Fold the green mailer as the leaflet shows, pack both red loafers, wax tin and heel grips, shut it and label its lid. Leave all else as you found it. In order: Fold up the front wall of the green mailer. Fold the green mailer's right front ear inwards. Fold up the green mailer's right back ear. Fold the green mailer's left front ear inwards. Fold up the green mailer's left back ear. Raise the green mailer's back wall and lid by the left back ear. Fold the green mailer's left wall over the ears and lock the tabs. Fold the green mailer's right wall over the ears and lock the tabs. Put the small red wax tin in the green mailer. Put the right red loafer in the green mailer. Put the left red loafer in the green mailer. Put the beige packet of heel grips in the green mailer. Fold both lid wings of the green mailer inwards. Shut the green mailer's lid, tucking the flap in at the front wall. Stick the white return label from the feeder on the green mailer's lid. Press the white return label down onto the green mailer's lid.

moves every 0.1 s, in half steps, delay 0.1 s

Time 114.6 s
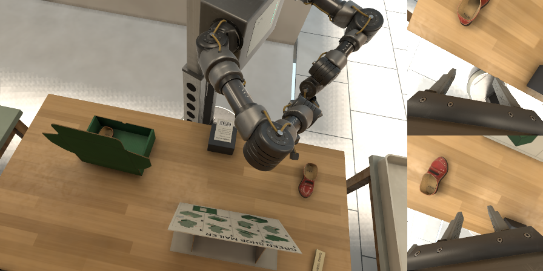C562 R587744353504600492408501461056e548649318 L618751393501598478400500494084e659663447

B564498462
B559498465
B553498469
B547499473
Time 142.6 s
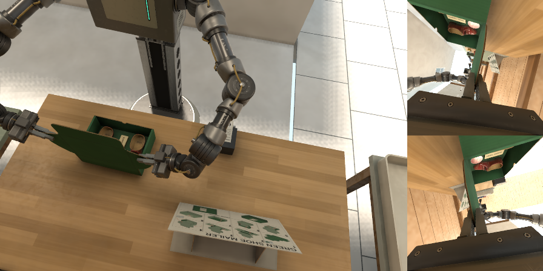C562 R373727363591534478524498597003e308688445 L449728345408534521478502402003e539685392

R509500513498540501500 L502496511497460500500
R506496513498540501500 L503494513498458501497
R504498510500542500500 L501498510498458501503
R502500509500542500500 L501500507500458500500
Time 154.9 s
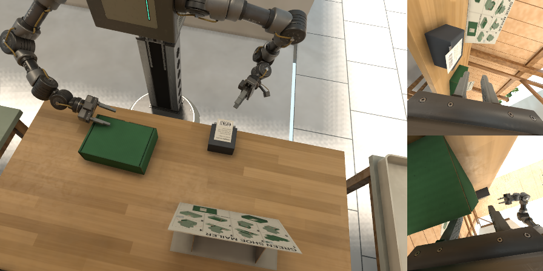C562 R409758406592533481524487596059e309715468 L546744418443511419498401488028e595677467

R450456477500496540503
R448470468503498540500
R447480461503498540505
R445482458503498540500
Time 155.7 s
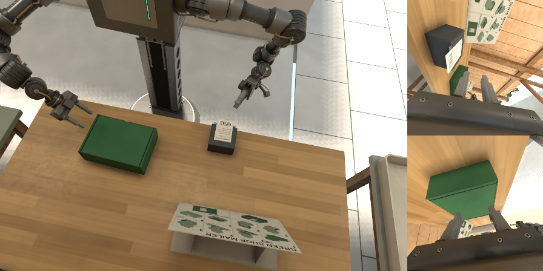C562 R388745393561578486525499597060e305688449 L546744418443511419498401488028e595677467

R485494489502500511500
hold
R498500501 L498498501
hold
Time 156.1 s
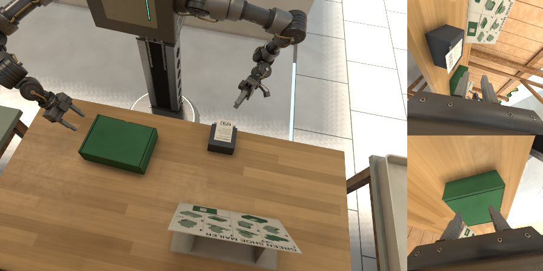C562 R383744389552585487524500597060e307683444 L546744418443511419498401488028e595677467

hold
R500502500
R500502500
R500502500
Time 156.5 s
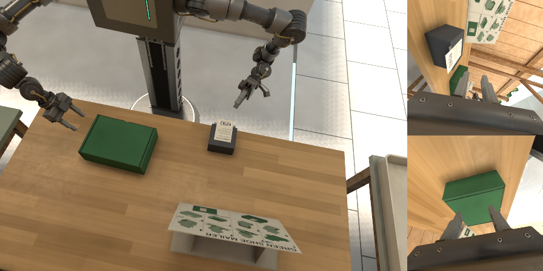C562 R383744389552585487524500597060e307683444 L546744418443511419498401488028e595677467

hold
hold
L499538498e495532531
L499574498e487562562
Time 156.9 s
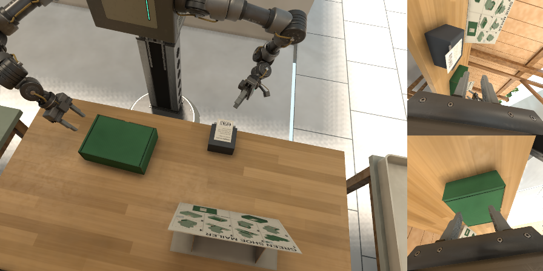C562 R383744389552585487524500597060e307683444 L546747418443511419498401488028e595679469

L499588498
L495578494500500500497
L485556476
L476532460502500499494
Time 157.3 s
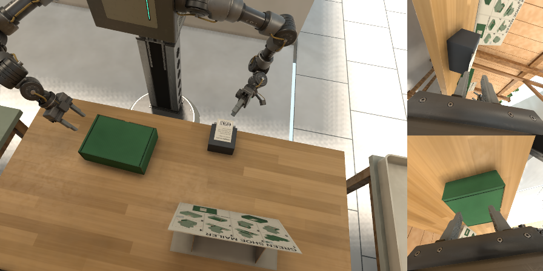C562 R383744389552585487524500597060e307683444 L545763416443510419499401488025e590693478

L471516451
L470510454502500499478
L481504472
L493502492500500500500
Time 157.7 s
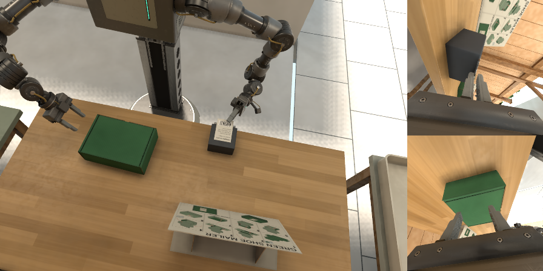C562 R383744389552585487524500597060e307683444 L539765407443511419498401488000e589696475

hold
hold
hold
L500502503
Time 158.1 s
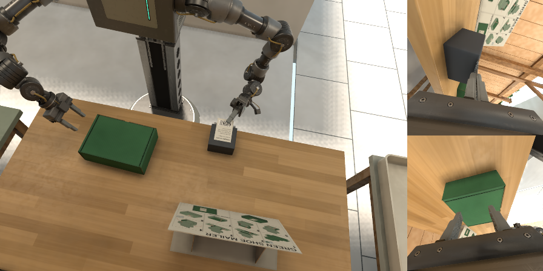C562 R383744389552585487524500597060e307683444 L539765407443510419498401489000e589697475

L501490510
R500500500 L502474520
L504454531
L502438533
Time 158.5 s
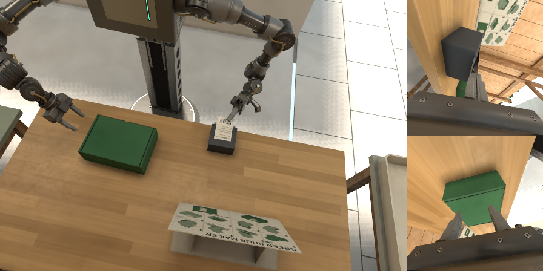C562 R383744389552585487524500597060e307683444 L540760410443511419498401488000e591691474

L498422531
L490412525
L467424513
L440444502500502500500
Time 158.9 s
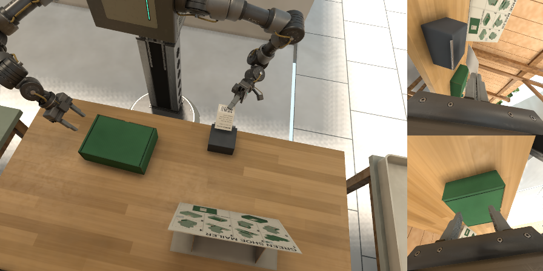C562 R383744389552585487524500597060e307683444 L538746415443512419497401487000e594680470

L416468489
L402486479501502502500
L393496475503502500500
L390498474
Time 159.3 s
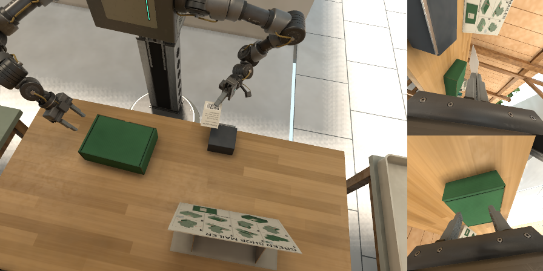C562 R383744389552585487524500597060e307683444 L520740413443512419498401486000e595679467

L390498474502504499500
L390498474503504500500
L393498475
L390498474503502500500
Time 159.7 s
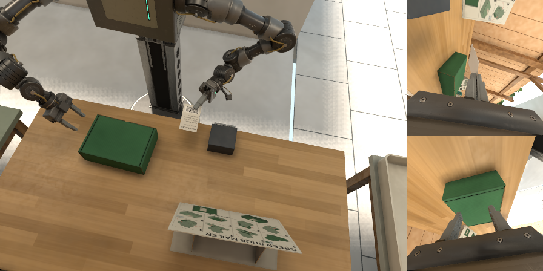C562 R383744389552585487524500597060e307683444 L495739407441514420497401485000e588698473

L390498474502504499500
L388498473503504500500
L388498473e417606485
L388498473504502499500
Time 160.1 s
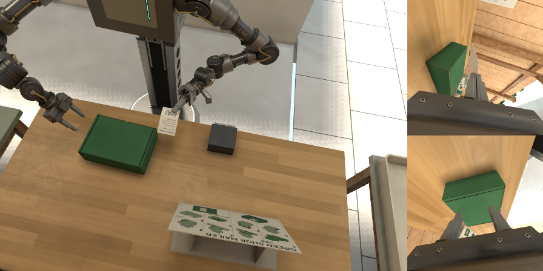C562 R383744389552585487524500597060e307683444 L475739402440515421497401484000e578715474

L390500474
L391500476503502500500
L388498476503504500500
L388496473
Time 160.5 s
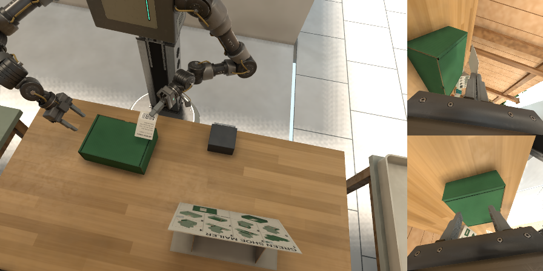C562 R383744389552585487524500597060e307683444 L449738396439516422496402482000e551739469

L391498473503502497500
L393498475504502499500
L394498476e386532467
L398498478503502500500
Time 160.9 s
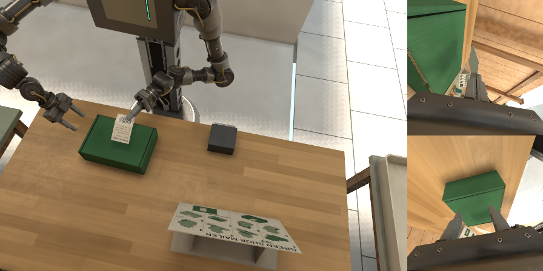C562 R383744389552585487524500597060e307683444 L426738390438518424495402480000e526749463

L434498486
hold
hold
hold
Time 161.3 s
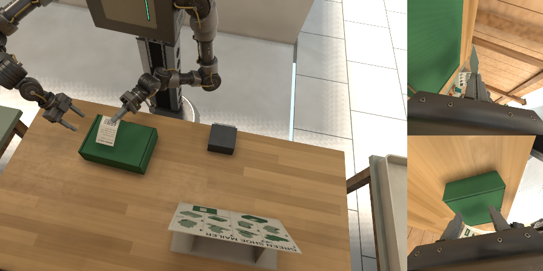C562 R383744389552585487524500597060e307683444 L418738388438519424495402479000e517750461

hold
L499500498
L499500498
L502500499
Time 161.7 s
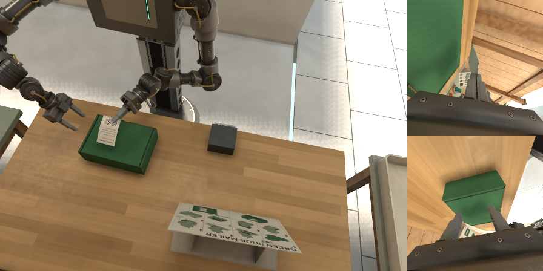C562 R383744389552585487524500597060e307683444 L418738388438519424495402479000e517750461

hold
hold
hold
L499526498502500499500
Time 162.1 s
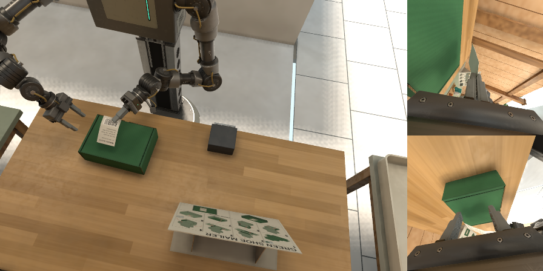C562 R383744389552585487524500597060e307683444 L418738388438519424495402479000e518750460

L499552496504500499500
L500562497507500499500
L500558500509500498500
L501550504513500497500
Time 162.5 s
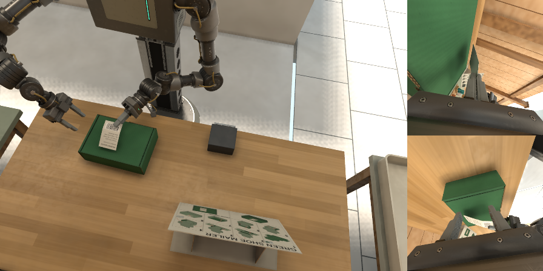C562 R383744389552585487524500597060e307683444 L418747388438522425495403476000e519750461

L501544507517500495500
L502536506519500494500
L502532506522500494513
L501514502
